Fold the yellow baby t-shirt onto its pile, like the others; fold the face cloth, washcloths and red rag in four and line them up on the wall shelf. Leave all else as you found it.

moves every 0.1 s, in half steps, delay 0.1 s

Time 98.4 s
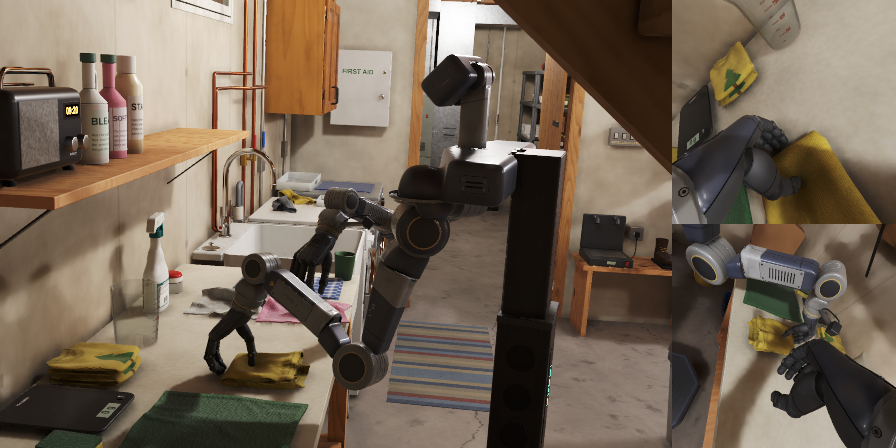C512 R491629681500600500440500420026t515526624i521567625m504567625r487568622l472570609e550607757 L449660640526597497596474489052t515486624i521420625m504420625r488420622l472418609e516641598

Lt500493499i500504500m500502500r500503500l500502500
Lt500499500i500501500r500501500l501500500
Lt500496500i500502500r500503500l500503500
L502500498t501489498i500506499m500504499r500503500l500503500
L502502498t500499500i500500501m500501500r500501500l500501500
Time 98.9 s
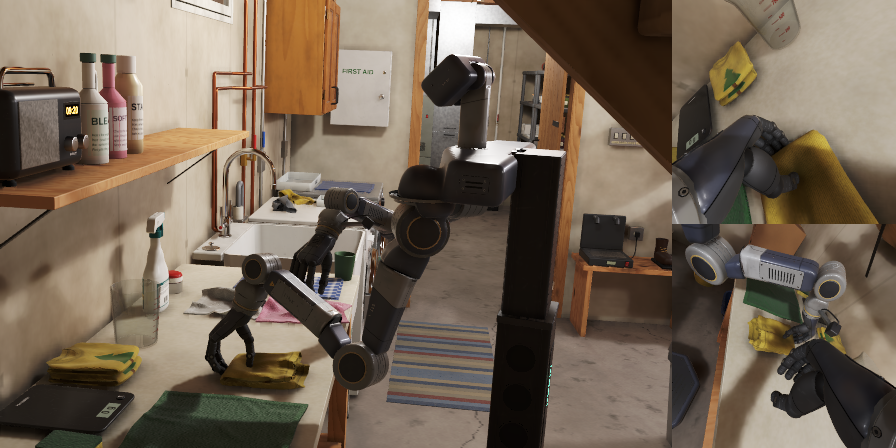C512 R491629681500600500440500420026t515526624i521567625m504567625r487568622l472570609e550607757 L449661640526597497596474489043t515481624i521424625m504422625r488426622l472424609e517641598

Lt500492499i500505500m500503500r500502500l500502500
L500502500t501485497i500508499m500505500r500502500l500503500
L500502500t501483496i500510498m500506499r500503500
L502502500t501490498m500505499r500504500l500504500
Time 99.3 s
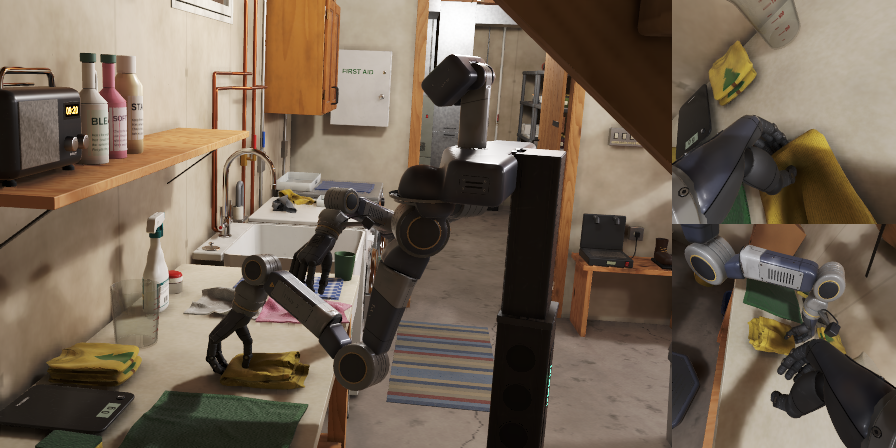C512 R491629681500600500440500420026t515526624i521567625m504567625r487568622l472570609e550607757 L449661640526597497596474489029t515472623i521429625m504426625r488428622l472426609e517641598

L502502498t500500501i500502500m500503500r500505500l500505500
L502502498t499505502i500499501
Lt499506502r500503500l500503500
L502502500r500503500l500503500
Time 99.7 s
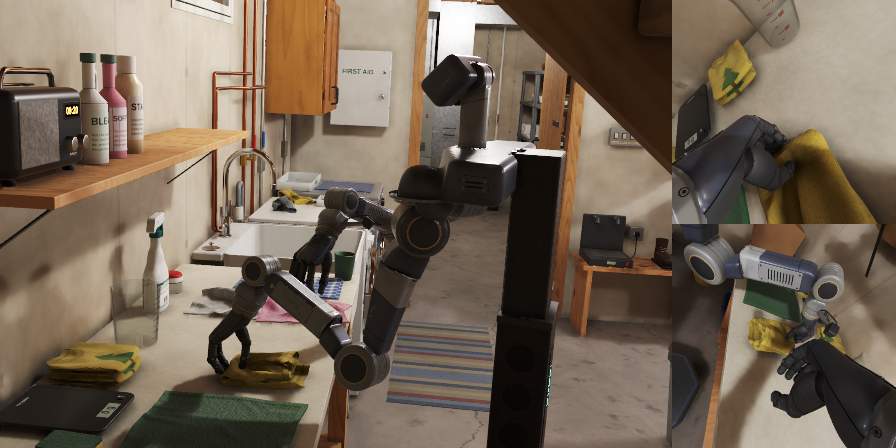C512 R491629681500600500440500420026t515526624i521567625m504567625r487568622l472570609e550607757 L449662640526597497596474489018t516465622i521434625m504431625r488434622l472432609e517641598

L502502500t500504501
Lt500503501
L502502498t500503501
Lt500503501i500499501
Lm500500501
L502502498
L502504498i500499500
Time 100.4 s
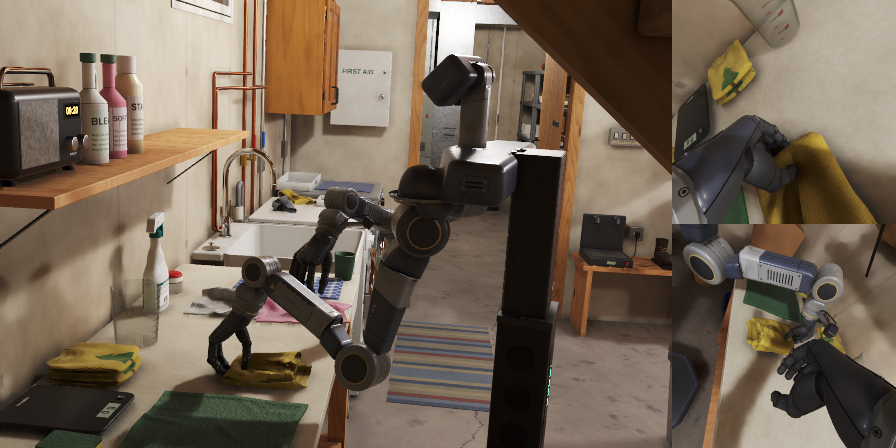C512 R491629681500600500440500420026t515526624i521567625m504567625r487568622l472570609e550607757 L449662640525597497596474489023t515471624i521434625m504431625r488436622l472435609e518641598

Lt500503500i500497500m500499500r500497500l500497500
Lt500506500i500495500m500498500r500494500l500493500
Lt500507500m500497500r500492500l501492500
Li500494501
Lt500504501i500494501m500497501
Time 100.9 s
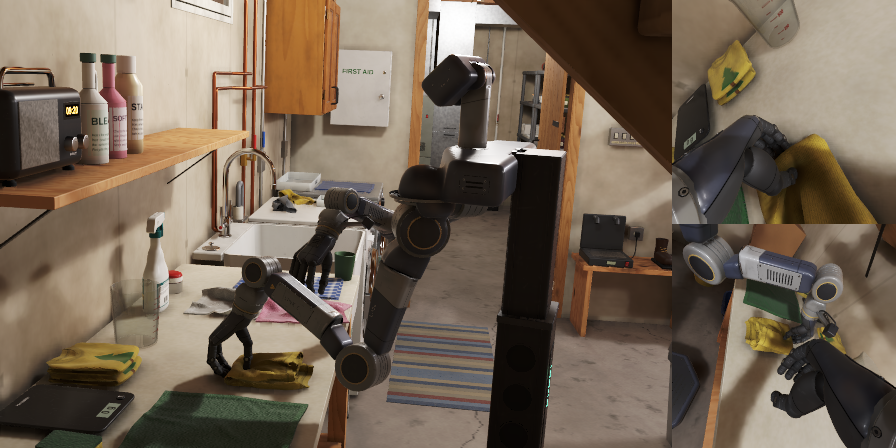C512 R491629681500600500440500420026t515526624i521567625m504567625r487568622l472570609e550607757 L449662640526597497596474489029t515476624i521433625m504431625r488430622l472427609e518641598

Lt500500501i500497501m500500501r500501500l500501500
Li500496501
Lt500498500i500498501m500499501r500506500l500506500
Lt500492499i500501500m500501500r500507500l500507500
Lt501486497i500505499m500503499
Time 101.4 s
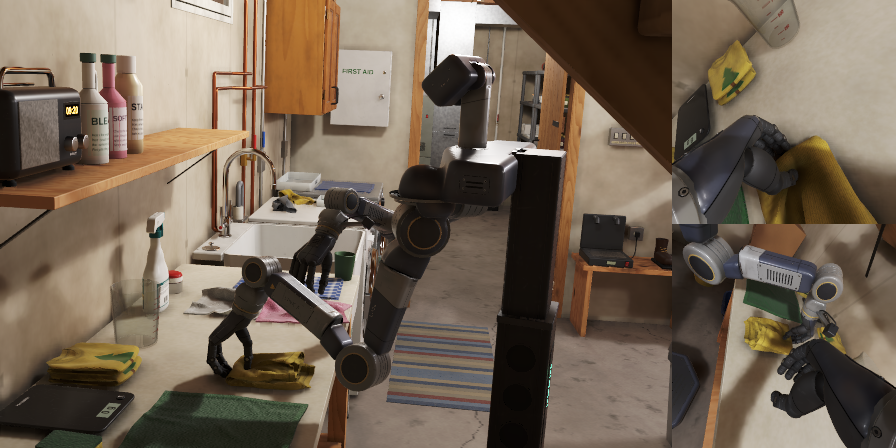C512 R491629681500600500440500420026t515526624i521567625m504567625r487568622l472570609e550607757 L449662640525597497596474489030t515477625i521433625m504431625r488432622l473430609e518641598

Lt502480494i500509498m500505498l500503500
Lt502483495i500509498m500505499r500502500l500502500
Lt501493498i500504499m500503500r500502500l500502500
L502500500t500499500i500501500r500502500l500502500
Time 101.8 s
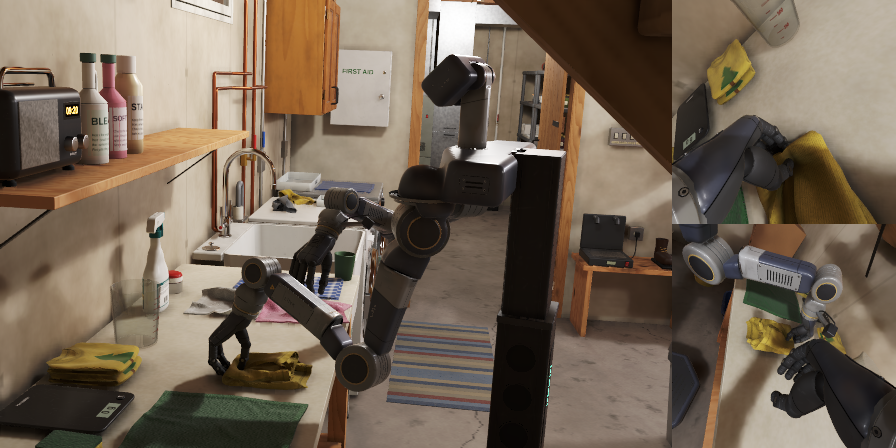C512 R491629681500600500440500420026t515526624i521567625m504567625r487568622l472570609e550607757 L449663640526597497596474489008t516461621i521440624m504436624r488437622l472435609e518641598

L502502500t500502501i500500501r500503500l500503500
Lt500503502i500499501
Lt500504502m500500501
L502504500t500504502r500502500l500501500
Ll500502500
Lr500502500
L504504498t500503501
Li500499501
Lt499504501i500498501r500498500l500498500
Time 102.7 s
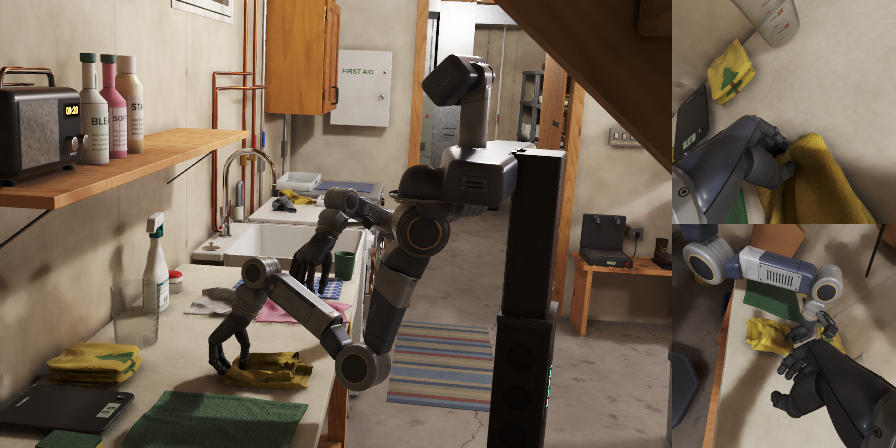C512 R491629681500600500440500420026t515526624i521567625m504567625r487568622l472570609e550607757 L449663640526597497596474489012t516465623i521439624m504437625r488442622l472440609e518641598

Lm500501501r500495500l500495500
hold
Lt500497501i500503501m500505501r500505500l500505500
Lm500505500r500505500l500505500
L504504498t500496500i500504500m500506499r500506500l500505500
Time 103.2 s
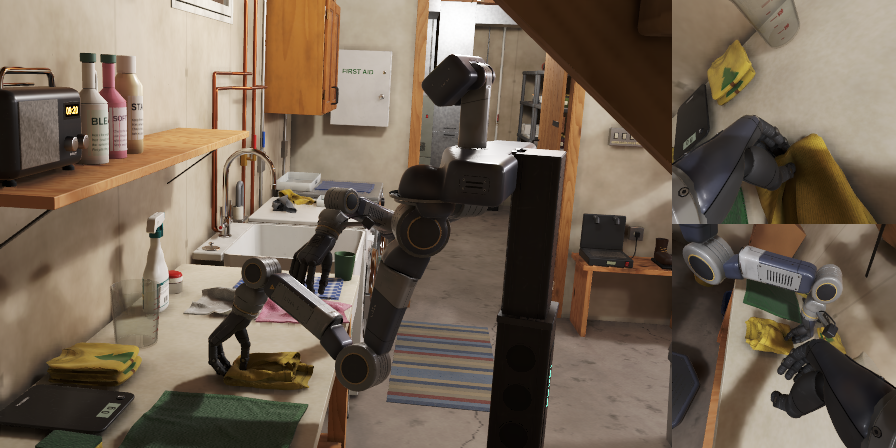C512 R491629681500600500440500420026t515526624i521567625m504567625r487568622l472570609e550607757 L449663640525597497596474489012t515467624i521440625m504439626r488438622l472437609e518641598

Lt500494500i500506500m500506500r500506500l500505500
Lt500493500i500506500m500506500l500505500
Lt500498499i500507499m500506499r500506500l501506500
Li500509498m500507499r500506499l501506500
